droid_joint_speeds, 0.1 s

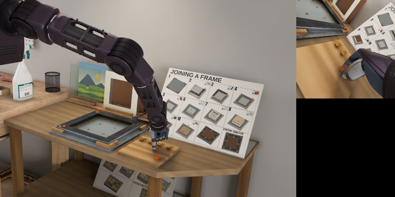R joints 42 75 -92 75 -21 13 96, 394 -439 23, 0 0 -100, 94 34 0, 2, tips 13 27 104, 14 48 104, 5 37 58, -8 34 52, -17 33 47. Torso joints 831. Base. Camera -679 -1005 585, 83 47 -29, 51 -86 6

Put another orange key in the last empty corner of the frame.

[0.00, 0.00, 0.00, 0.00, 0.00, 0.00, 0.00, 1.00, 0.000, 0.000, 0.000, 0.000, 0.000, 0.000, 0.000, 0.000, -0.014, 0.000, 0.000, 0.000, 0.000, 0.000, 0.000, 0.000, 0.000, 0.000, 0.00]
